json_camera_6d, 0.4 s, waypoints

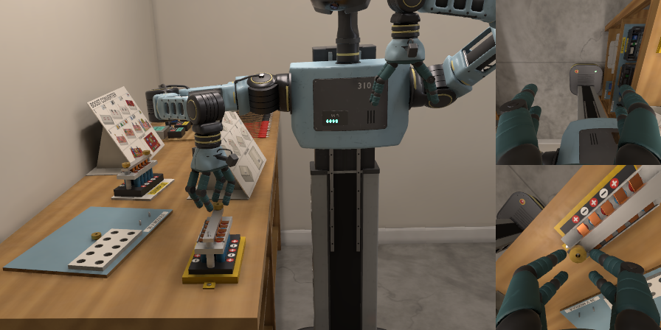R -83 84 1229, 5 96 28, -71 23 -67, 32, tips 19 -24 131, 19 24 131, -19 24 131, -19 -24 131. L 356 -154 1202, 5 96 28, -99 3 10, 112, tips 19 66 131, 19 -66 131, -19 -66 131, -19 66 131. Base. Camera 1390, -5 -96 -28
{"right": {"position": [-0.083, 0.084, 1.229], "rotation": [0.704, 0.162, -0.691, -0.708, 0.230, -0.668], "gripper": 0.032, "thumb": [0.019, -0.024, 0.131], "index": [0.019, 0.024, 0.131], "middle": [-0.019, 0.024, 0.131], "ring": [-0.019, -0.024, 0.131]}, "left": {"position": [0.356, -0.154, 1.202], "rotation": [-0.091, 0.282, -0.955, -0.994, 0.027, 0.103], "gripper": 0.112, "thumb": [0.019, 0.066, 0.131], "index": [0.019, -0.066, 0.131], "middle": [-0.019, -0.066, 0.131], "ring": [-0.019, 0.066, 0.131]}, "base": [0.000, 0.000, 0.000]}

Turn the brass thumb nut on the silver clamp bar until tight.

{"right": {"position": [-0.088, 0.090, 1.212], "rotation": [0.966, -0.121, 0.230, 0.254, 0.255, -0.933], "gripper": 0.033, "thumb": [0.019, -0.024, 0.131], "index": [0.019, 0.024, 0.131], "middle": [-0.019, 0.024, 0.131], "ring": [-0.019, -0.024, 0.131]}, "left": {"position": [0.356, -0.154, 1.201], "rotation": [-0.091, 0.281, -0.955, -0.994, 0.027, 0.102], "gripper": 0.112, "thumb": [0.019, 0.066, 0.131], "index": [0.019, -0.066, 0.131], "middle": [-0.019, -0.066, 0.131], "ring": [-0.019, 0.066, 0.131]}, "base": [0.000, 0.000, 0.000]}
